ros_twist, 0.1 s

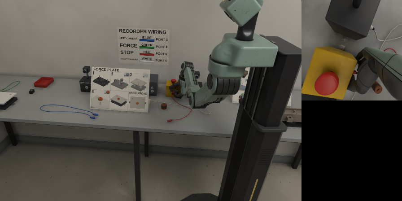R 205 -686 860, 72 -29 -63, -55 30 -78, 13, tips 19 32 129, 24 77 130, 8 52 81, -13 50 72. Base. Camera 414 885 1720, -2 -86 -51, -100 2 0

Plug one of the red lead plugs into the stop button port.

twist: {linear: {x: -0.040, y: 0.023, z: 0.029}, angular: {x: 0.00, y: 0.00, z: 0.00}}
gripper: {position: 0.014}
thumb: {thumb_x: 0.011, thumb_y: -0.003, thumb_z: 0.002}
index: {index_x: 0.002, index_y: -0.009, index_z: 0.002}
middle: {middle_x: -0.005, middle_y: -0.003, middle_z: 0.014}
ring: {ring_x: 0.000, ring_y: -0.004, ring_z: 0.023}
cmd_vel: {linear: {x: 0.000, y: 0.000}, angular: {z: 0.00}}
